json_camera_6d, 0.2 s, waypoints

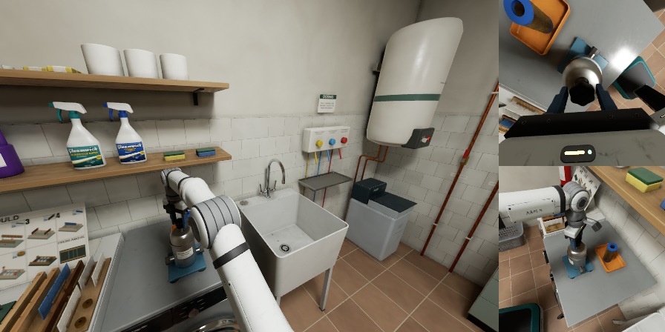R -308 254 738, -1 94 34, 93 13 -36, 53. Camera 721, 0 -94 -33
{"arm": {"position": [-0.308, 0.254, 0.738], "rotation": [0.380, -0.312, 0.871, 0.925, 0.133, -0.355], "gripper": 0.053}}

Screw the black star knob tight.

{"arm": {"position": [-0.309, 0.253, 0.738], "rotation": [-0.397, -0.308, 0.865, 0.918, -0.134, 0.374], "gripper": 0.053}}
